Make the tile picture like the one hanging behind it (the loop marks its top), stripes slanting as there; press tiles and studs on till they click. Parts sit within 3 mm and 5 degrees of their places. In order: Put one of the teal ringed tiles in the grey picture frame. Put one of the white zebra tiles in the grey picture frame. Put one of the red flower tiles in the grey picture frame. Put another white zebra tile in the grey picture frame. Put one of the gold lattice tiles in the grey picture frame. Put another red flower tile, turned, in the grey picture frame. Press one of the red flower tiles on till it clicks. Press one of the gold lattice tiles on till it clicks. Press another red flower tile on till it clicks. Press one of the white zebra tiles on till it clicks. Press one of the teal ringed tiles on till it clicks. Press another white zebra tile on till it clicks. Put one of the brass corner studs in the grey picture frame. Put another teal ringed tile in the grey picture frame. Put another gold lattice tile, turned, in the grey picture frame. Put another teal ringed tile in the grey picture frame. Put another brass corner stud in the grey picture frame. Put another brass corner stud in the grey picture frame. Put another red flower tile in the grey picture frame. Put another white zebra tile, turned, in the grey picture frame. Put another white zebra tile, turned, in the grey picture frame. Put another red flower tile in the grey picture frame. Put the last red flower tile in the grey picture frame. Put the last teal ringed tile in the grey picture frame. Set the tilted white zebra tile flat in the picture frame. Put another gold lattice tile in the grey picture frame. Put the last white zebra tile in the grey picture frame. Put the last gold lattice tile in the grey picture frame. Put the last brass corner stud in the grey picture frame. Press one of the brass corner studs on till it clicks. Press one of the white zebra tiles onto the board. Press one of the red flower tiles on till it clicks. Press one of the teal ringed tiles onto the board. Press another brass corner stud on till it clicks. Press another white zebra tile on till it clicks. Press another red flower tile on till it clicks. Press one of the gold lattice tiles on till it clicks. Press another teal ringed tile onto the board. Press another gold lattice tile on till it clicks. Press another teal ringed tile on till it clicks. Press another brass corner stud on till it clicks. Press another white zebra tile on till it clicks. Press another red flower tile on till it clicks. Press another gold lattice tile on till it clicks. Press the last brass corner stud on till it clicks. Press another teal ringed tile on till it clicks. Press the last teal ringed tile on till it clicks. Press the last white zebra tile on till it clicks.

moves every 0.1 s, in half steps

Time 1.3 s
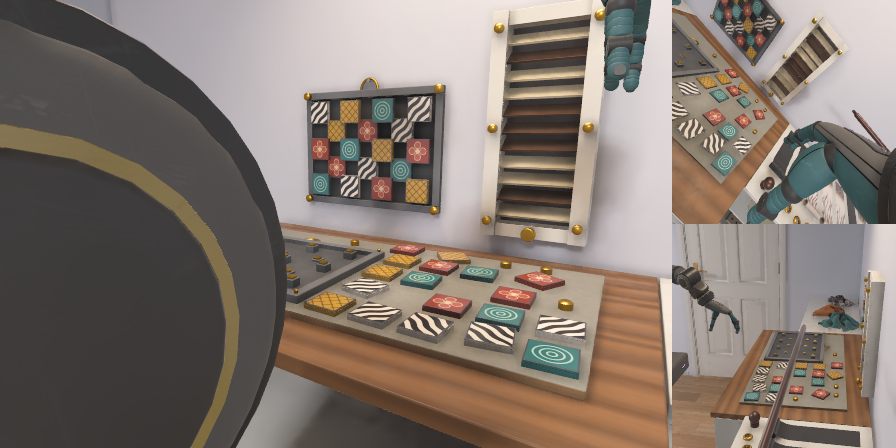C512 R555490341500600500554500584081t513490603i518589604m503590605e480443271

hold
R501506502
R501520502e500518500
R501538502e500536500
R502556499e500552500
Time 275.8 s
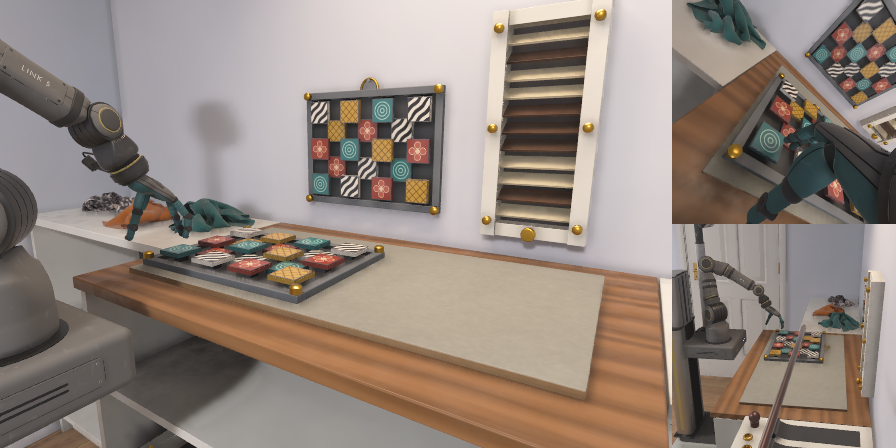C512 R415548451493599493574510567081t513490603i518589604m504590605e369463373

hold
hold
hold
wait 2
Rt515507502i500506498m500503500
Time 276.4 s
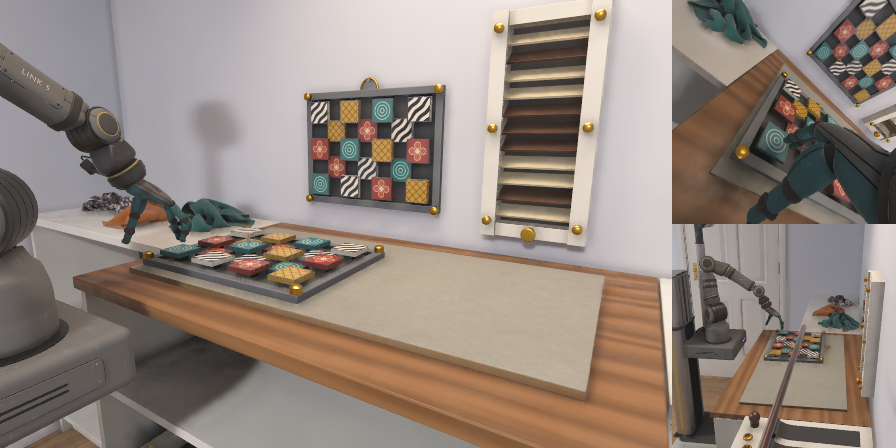C512 R414549452492599493574511566081t513490603i518589604m504590605e369463373

Rt540533497i502517491m500513497
Rt550558483i503524485m500524492
Rt534576466i504526479m500532485
Rt502570461m500522488
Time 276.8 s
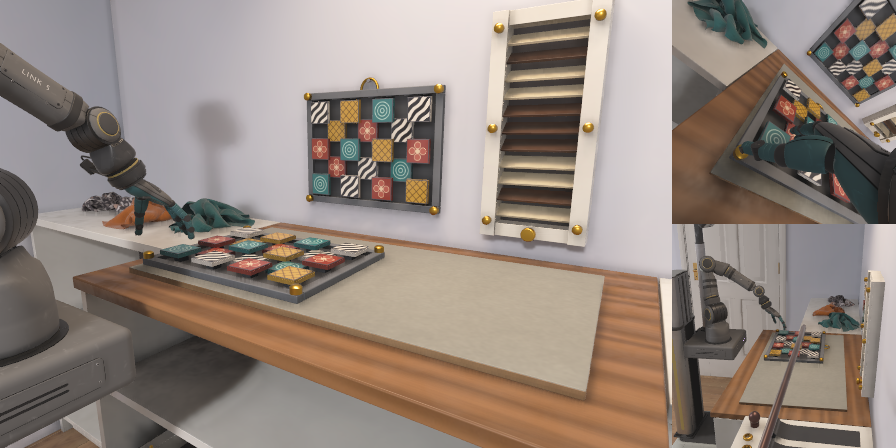C512 R414549452492599493574511566060t565539591i520610592m503613599e369463373

Rt485546473i502510490m500512490
Rt482523487i501503497m500505495
Rt491506499m500496503
Rt493496507i502492508m500457518
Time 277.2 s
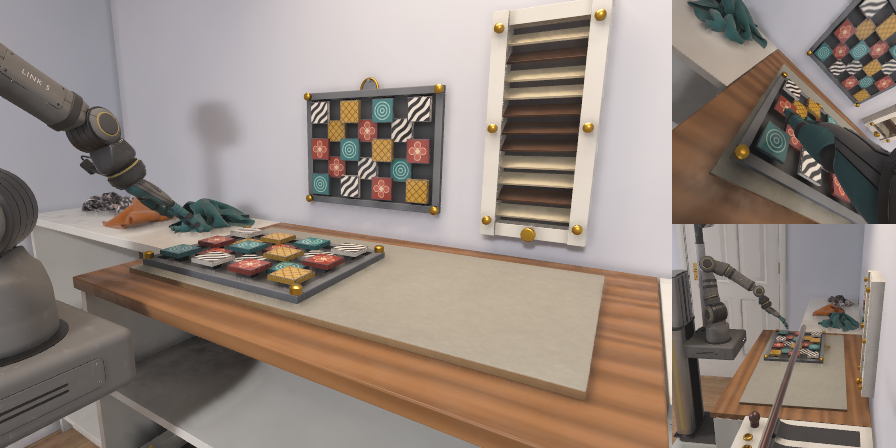C512 R414549452492599493574511566025t551584564i522618585m503625590e369463373

Rt489489513i502485512m501417500
Rt482484512i502479515m501418465
Rt482486508i501486509m500449451
Rt487491504i500490505
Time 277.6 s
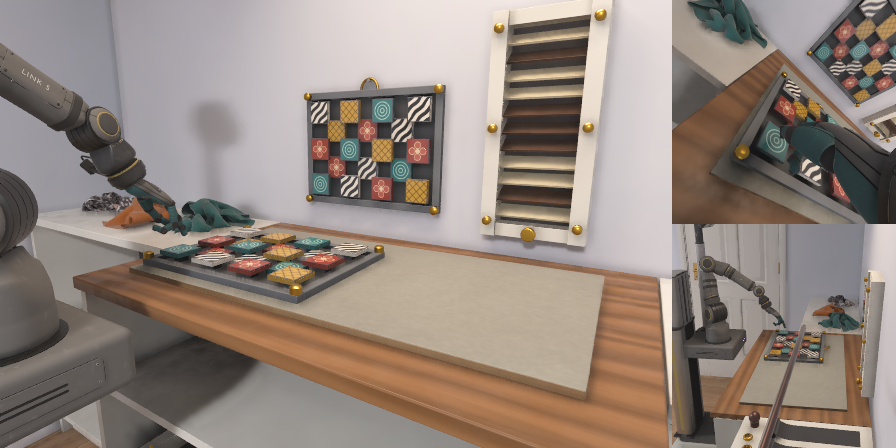C512 R414549452492599493574511566000t533571578i524599599m504535571e369463373

Rt495498499i500494503
Rt498498500i500495502m500500494
R503502501m500500495
R501510502
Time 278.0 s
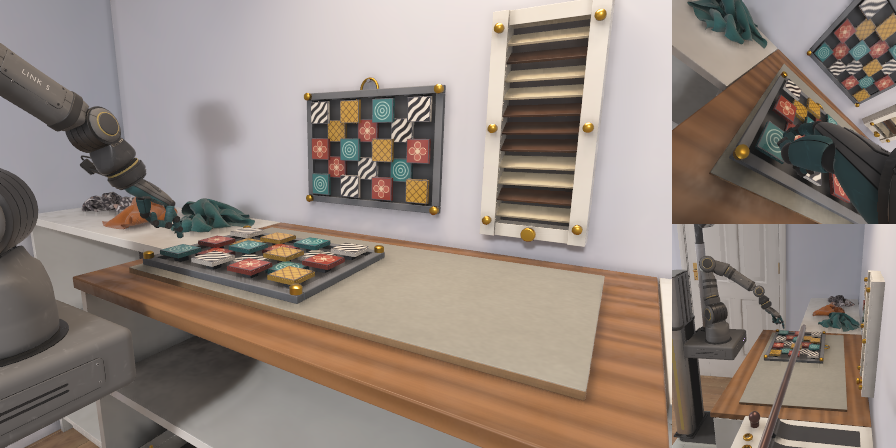C512 R414549452492599493574511566000t528567579i524593602m504533556e369463373

R501522502
R501538502
R503550501
R502552499
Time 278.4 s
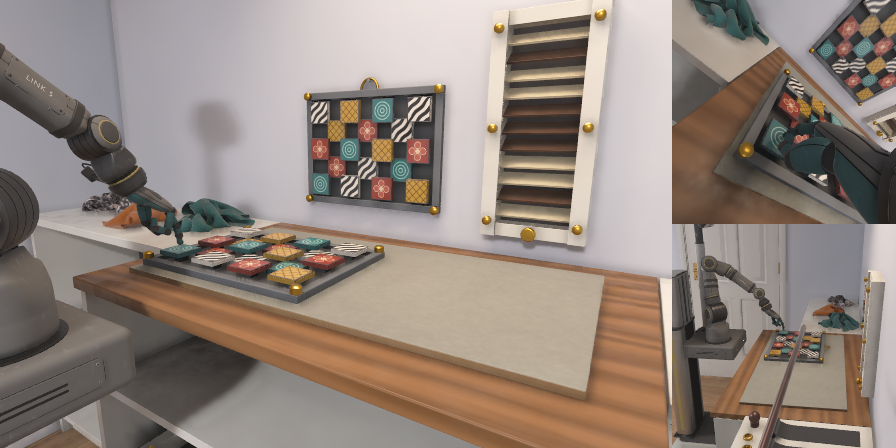C512 R414553452492599493574511566000t527566579i524592602m504533554e370463376

R502548499
R501540497
hold
hold
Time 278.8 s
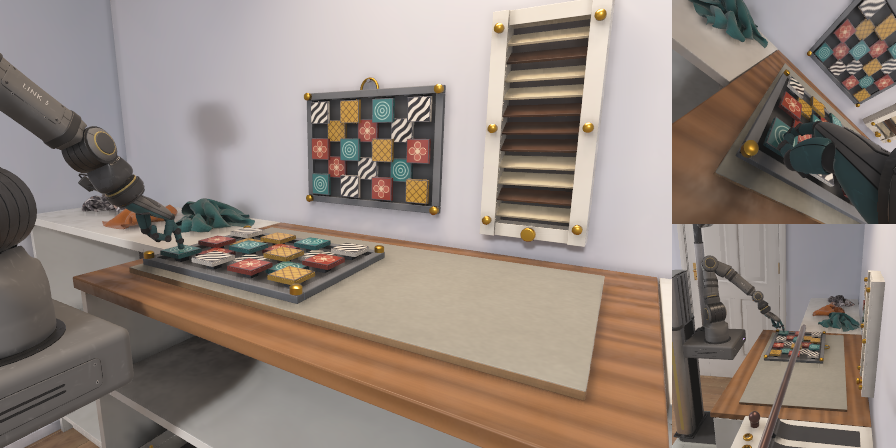C512 R414556452495600498574505567000t527566579i523593602m504533554e369463378

R503526496
R503496496
R512466497i503500500
R549460506
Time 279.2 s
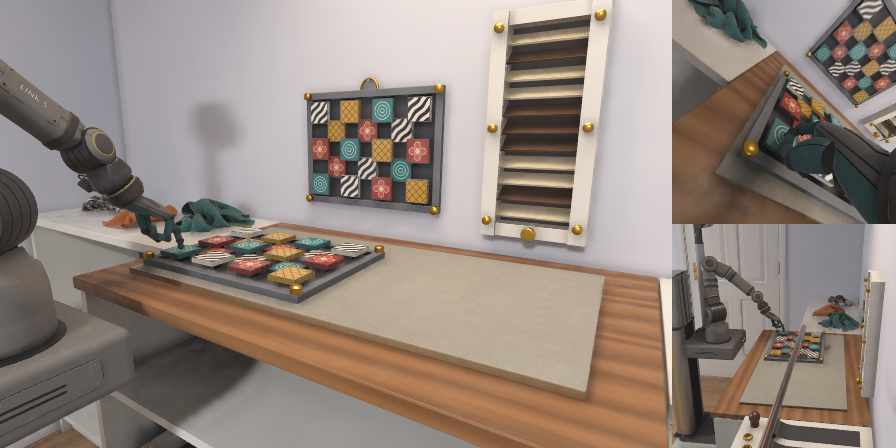C512 R414556452495600497575505566000t527566579i524592602m504533554e369464377

R591464515i502500500
R623482522i499500500
R641496527496500502500i499500500
R632500526
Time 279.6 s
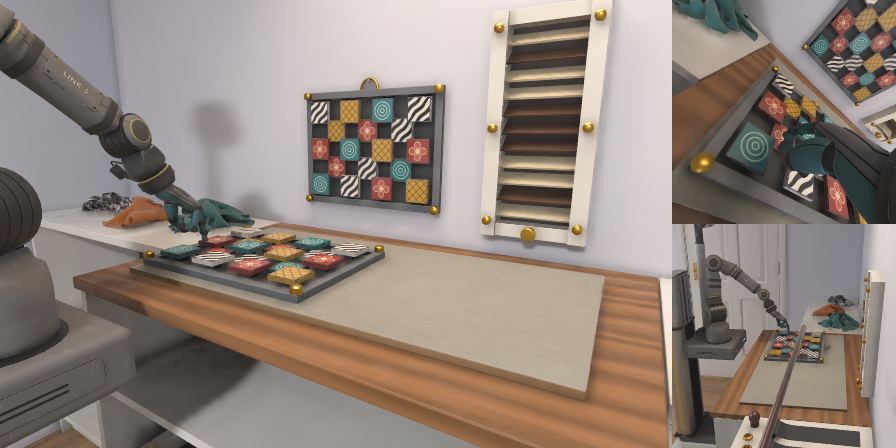C512 R428552455492599493574511566000t527566579i524592602m504533554e381460382

R615498523
R600496519e553502542
R575512513
R548534508
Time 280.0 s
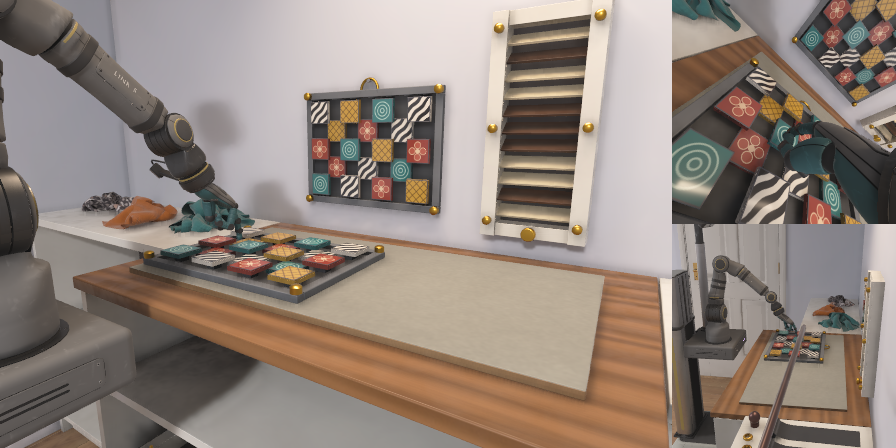C512 R444552458492599493574511566000t527566579i524592602m504533554e392459388

R524552504
R512554501
R504544498
Ri499501500
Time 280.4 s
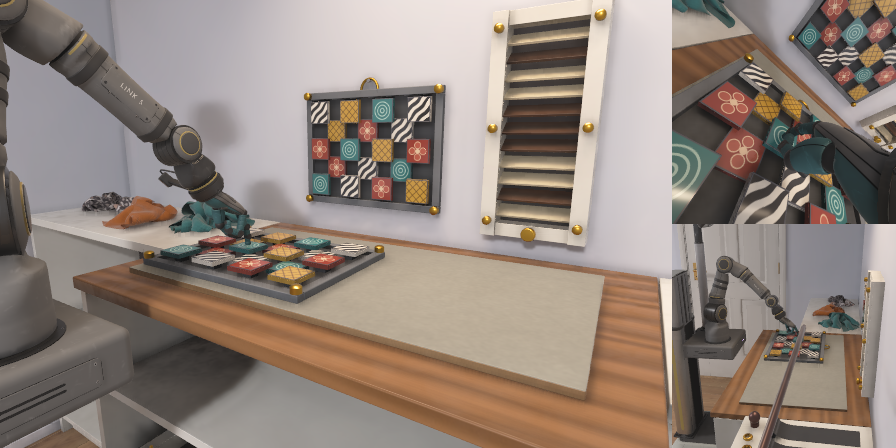C512 R447555459495600497574506567000t527566579i524589602m504533554e393460394

Ri500504499
R507504506498500501500
hold
Ri500506499
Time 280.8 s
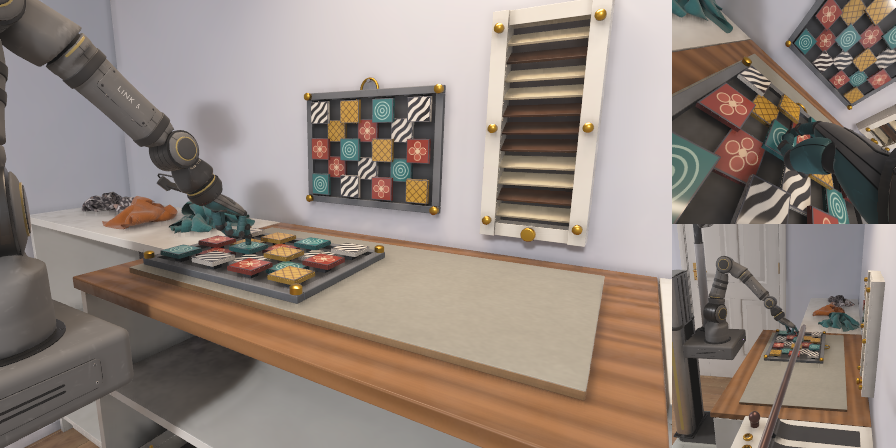C512 R447556460497600501574502567000t527566579i524589603m504533554e392461393

hold
Ri500504499
R499496498
R499484498
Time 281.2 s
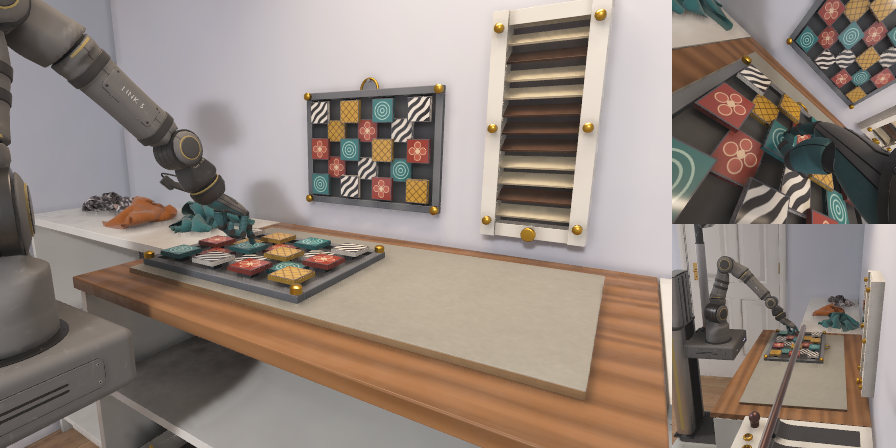C512 R448556460496600498574504567000t527566579i524595601m504533554e392461393

R497472512i499500500
R488472550495502504500i500499500
R479480592494502505500i500498501
R470490625492502506500
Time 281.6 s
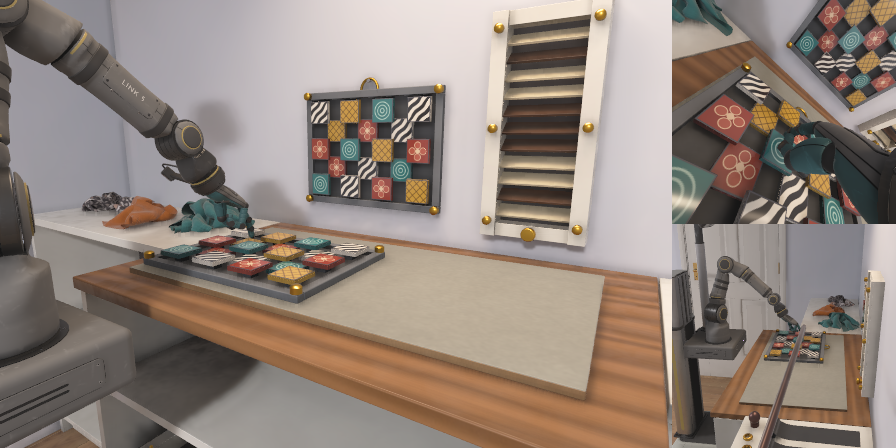C512 R446552465495600497574506566000t527566579i524594601m504533554e391461395

R464498639490500507500i500498500
R463500637490500507500i500499500
R466508620493500508500
R477528582
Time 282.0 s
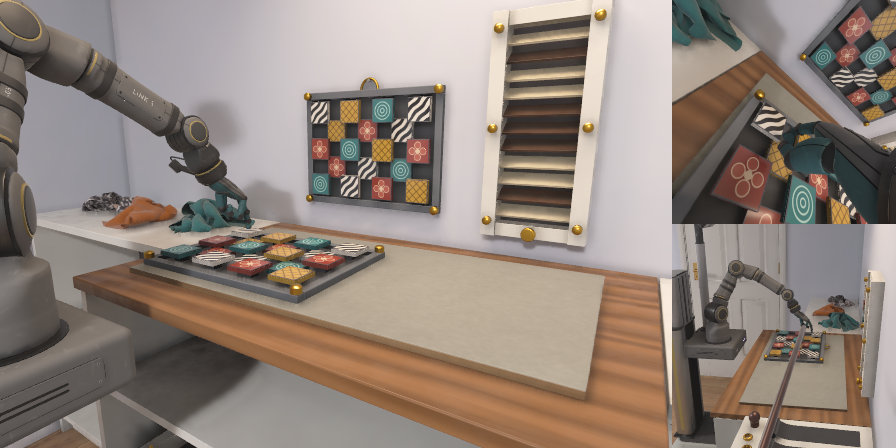C512 R441552485491599491575512566000t527566579i524592602m504533554e387470411

R488546545
R495554518
R498550505e490524527
R498550501496500502500i502501500
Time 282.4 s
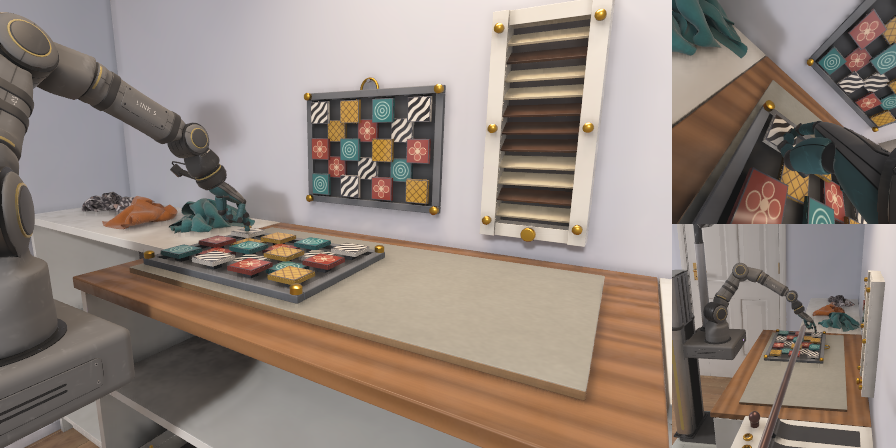C512 R439555491492599494575510566000t527566579i522592602m504533554e386474416

hold
hold
R502532499
R505504506498500501500i504502500
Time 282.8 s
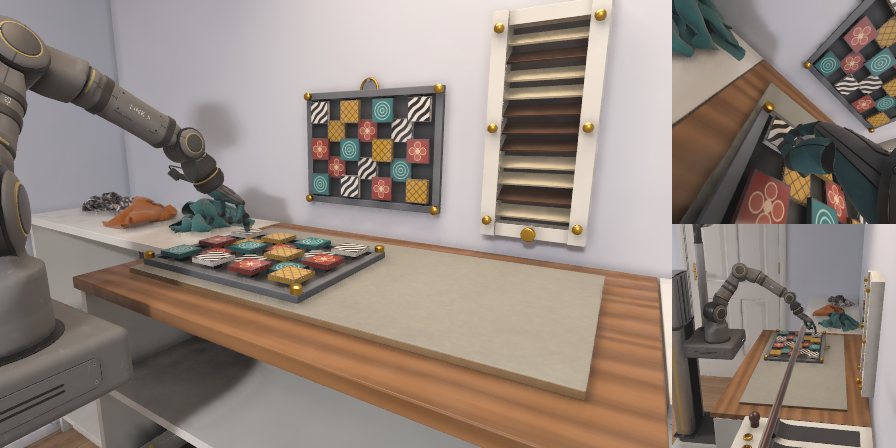C512 R439556491494600498575506566000t527566579i521591602m504533554e384475416

R505504506498500501500
Ri505503499
Ri505502499
Ri504502499
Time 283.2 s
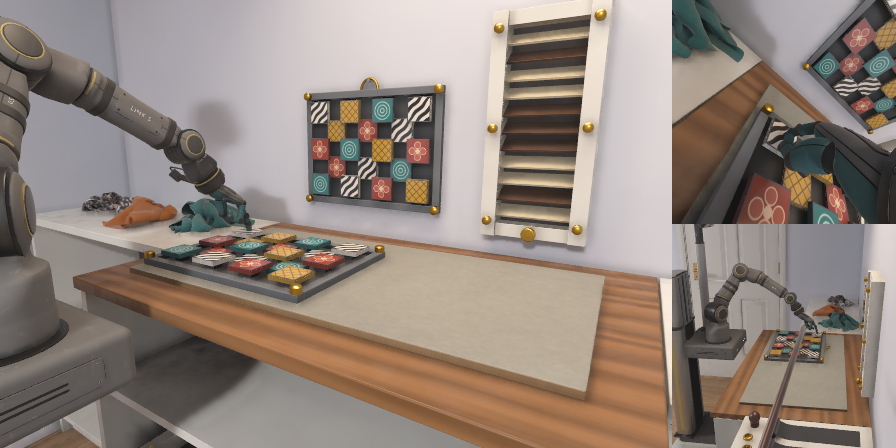C512 R440556492495600499575504565000t527566579i525593602m504533554e383475416

R501500497i503502499
R501488497
R501474497
R502464499496486502500
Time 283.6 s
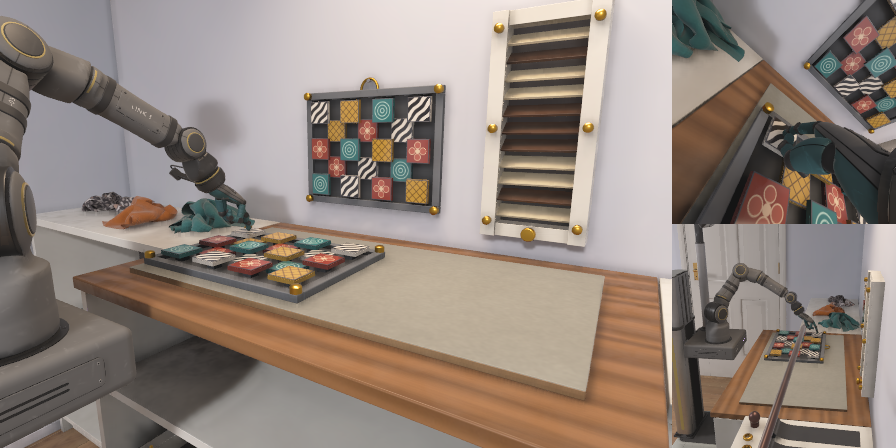C512 R440555492494600497575506566000t527566579i527595601m504533554e383474416

R503458501493470503500i498498501
R503458501491458504500i497497501e539478484
R503462501489452505500e534484488
R500470500492462506500e522490494
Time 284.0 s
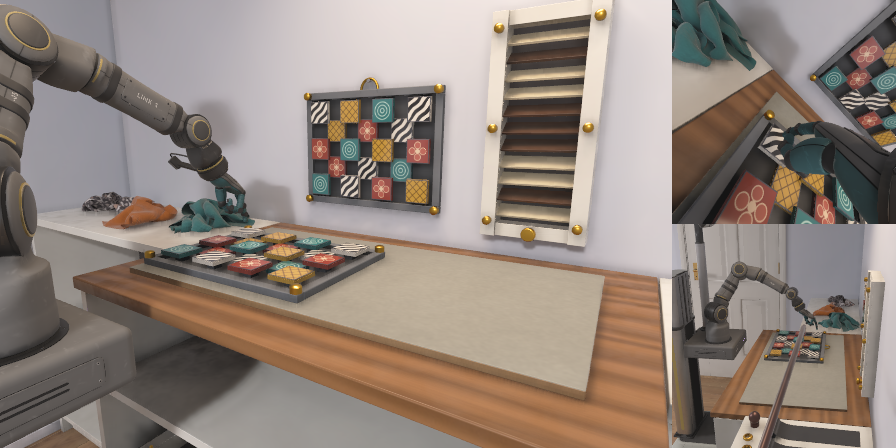C512 R440549492494599492563510577000t527566579i525592602m504533554e388471413

R500482500495474504500
hold
hold
hold
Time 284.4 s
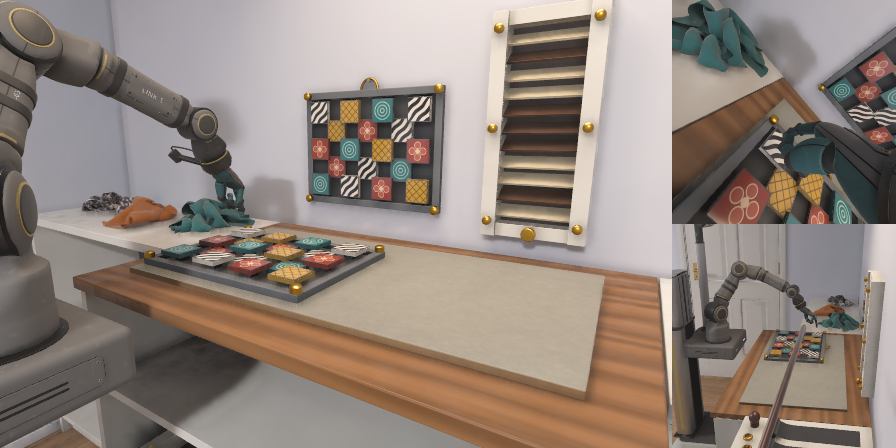C512 R439547492493599489554513583000t527566579i525592602m504533554e389470413

hold
hold
Rt500495506i499500501m500500503
Rt498477520i497499501m500499516
Rt492452527i495498502m500519543
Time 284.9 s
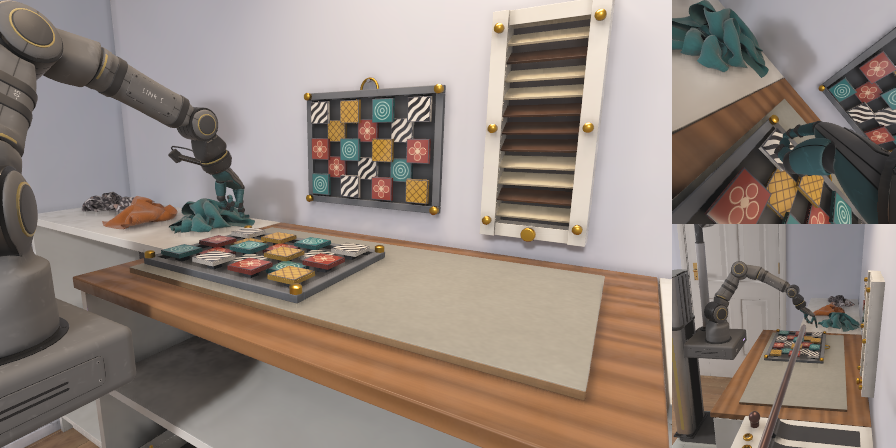C512 R440547492493599489554513583000t527555591i523592603m504532563e389470413

Rt489437520i494497502m499546548
Rt487443507m499555535
Rt491462498m499543512
Rm500521500
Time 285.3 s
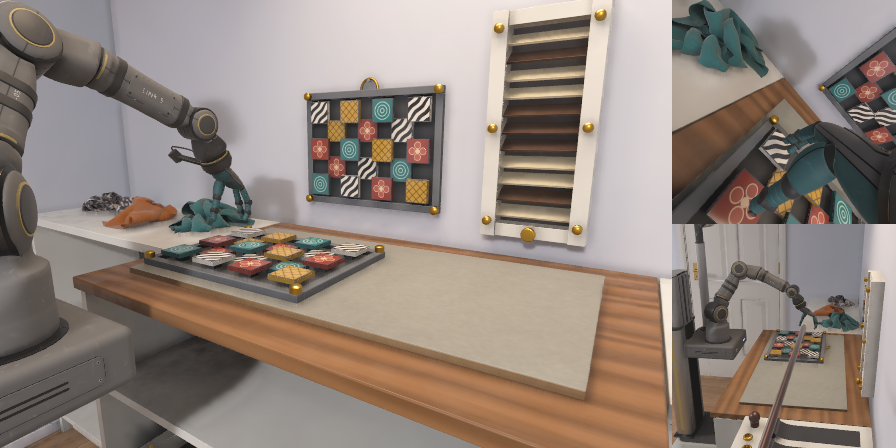C512 R440547492493599489554513583080t514494605i518588605m503585606e389470413

hold
hold
hold
hold
R490490478
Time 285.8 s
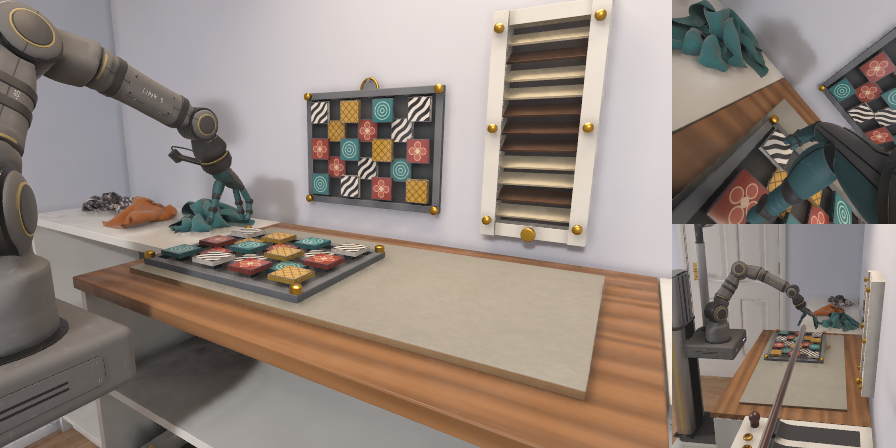C512 R440547492493599489554513583081t513489603i518588605m504589605e389470413

R479476455501500497500
R464458420505500496500
R458448396505500496500
R464452400505500497500e513442368
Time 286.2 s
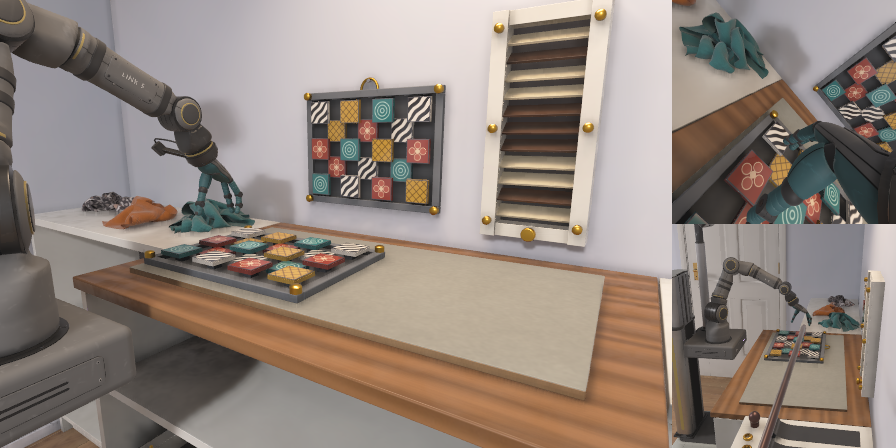C512 R435541481496600492554509583081t513489603i518588605m504589605e387464402

R476464416e533456383
R487478435e546470405
R492488446e520484435
R494486450e482492453
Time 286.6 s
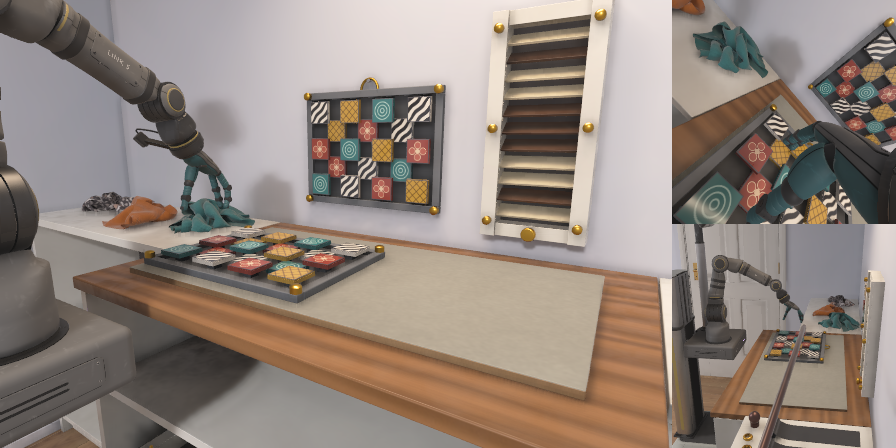C512 R432537471496600493554508583081t513489603i518588605m504589605e392458386

R495482452500500500500
R500466434501500497500
R508450410505500496500
R522438386507500497500
